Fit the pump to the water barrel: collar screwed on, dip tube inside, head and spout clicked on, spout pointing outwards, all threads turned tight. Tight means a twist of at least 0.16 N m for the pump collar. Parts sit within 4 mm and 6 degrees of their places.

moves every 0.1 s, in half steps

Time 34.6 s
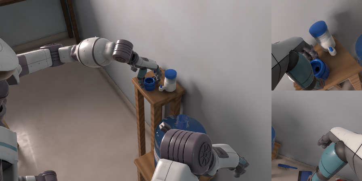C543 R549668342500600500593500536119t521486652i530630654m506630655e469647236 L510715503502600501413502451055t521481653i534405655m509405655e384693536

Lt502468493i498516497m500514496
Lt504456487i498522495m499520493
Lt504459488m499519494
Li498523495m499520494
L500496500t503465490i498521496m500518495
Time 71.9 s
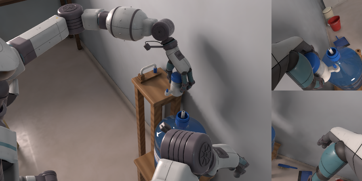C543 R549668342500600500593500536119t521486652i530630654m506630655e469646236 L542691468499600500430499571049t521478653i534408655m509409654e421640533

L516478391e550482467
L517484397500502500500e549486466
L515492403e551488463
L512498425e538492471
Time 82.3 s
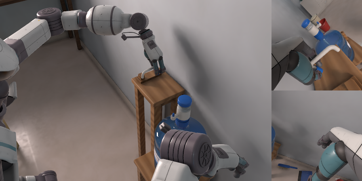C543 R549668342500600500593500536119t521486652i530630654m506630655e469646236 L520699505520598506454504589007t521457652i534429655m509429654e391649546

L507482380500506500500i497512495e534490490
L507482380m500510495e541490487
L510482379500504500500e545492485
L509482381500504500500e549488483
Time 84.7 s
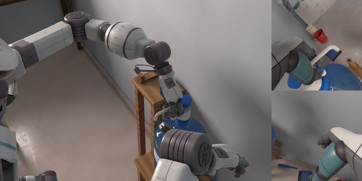C543 R549668342500600500593500536119t521486652i530630654m506630655e469645236 L533699436516599503461504592007t521457652i534429654m509429653e428648528

hold
hold
hold
L500504500
L500512500
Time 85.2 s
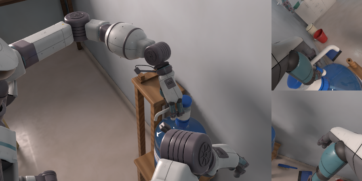C543 R549668342500600500593500536119t521486652i530630654m506630655e469645236 L533699436516599503461504592007t521457652i534429654m509429653e428648528

L502520504e500504500
L504526508t501478492m500509497e500506500
L506530509e500510500
L509534509t503478492m499510496
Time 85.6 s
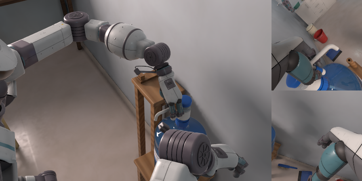C543 R548668342500600500593500536119t521486652i530630654m506630655e469646236 L533700437517598502461504592007t521456652i534429654m509429653e428648528

hold
L509530509
L507520505500500503500
L503510502
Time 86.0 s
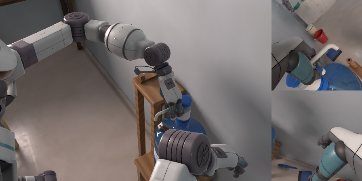C543 R548668342500600500593500536119t521486652i530630654m506630655e469646236 L533700437517599502462504592006t521455652i534429654m508429653e428649528

L503502500
L500496497
L500496497
hold
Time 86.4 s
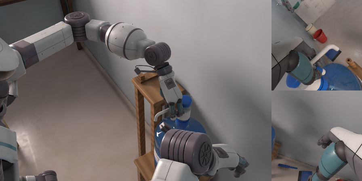C543 R549668342500600500593500536119t521486652i530630654m506630655e469646236 L533700437516599503461504592006t521456652i534429654m508429654e428648528

L501496498
hold
Lt502484495i498509497m500507497
Lt501494498i499503499m500503499
Lt500501500i500499500m500499500
hold
L500496500i500499500m500499500
L498482499t500500499i500499500m500499500
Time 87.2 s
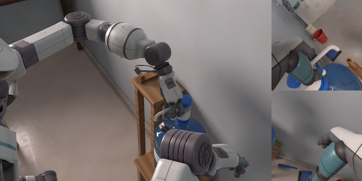C543 R549668342500600500593500536119t521486652i530630654m506630655e469646236 L533699437516599503461504592011t521459653i534427655m508428654e428648528

L497460498t500502500i500497500m500497500e499476502
L494428498t500507500i500492500m500491500e498460503
L488410503t500511501i500490500m500488500e494454505
L468416524t500512501i500488500m501488500e472462519
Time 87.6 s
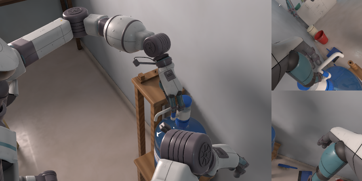C543 R549668342500600500593500536119t521486652i530630654m506630655e469646236 L532687436516599503461504592025t521465653i534420655m508420654e427641529

L448434549t500512500i500489500m501489500e442474537
L432460572t500509500i500491500m501491500e423488546
L424476578t500505500e411498549
L428486576e413498543
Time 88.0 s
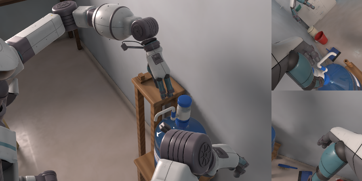C543 R549668342500600500593500536119t521486652i530630654m506630655e469646236 L519677449517599503461504592049t521477653i534408655m509407654e413638537

L435488567
L452490549
L468496531
L487498515
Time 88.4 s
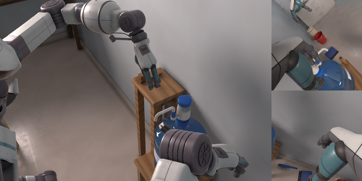C543 R549668342500600500593500536119t521486652i530630654m506630655e469646236 L509674459517599502461505592050t521477653i534407655m509407654e400638543

hold
L502502501
hold
hold
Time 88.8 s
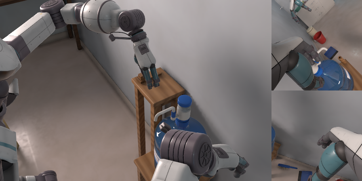C543 R549668342500600500593500536119t521486652i530630654m506630655e469646236 L508675460516599502461504592050t521477653i534407655m509407654e399638543

hold
hold
hold
hold
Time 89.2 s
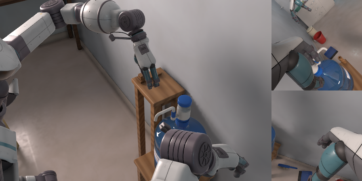C543 R549668342500600500593500536119t521486652i530630654m506630655e469646236 L508675460516599502461504592050t521477653i534407655m509407654e399638543

hold
hold
hold
hold
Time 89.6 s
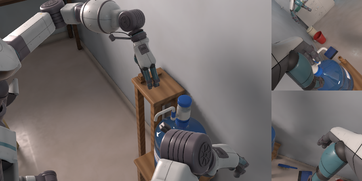C543 R549668342500600500593500536119t521486652i530630654m506630655e469646236 L508675460516599502461504592050t521477653i534407655m509407654e399638543

done
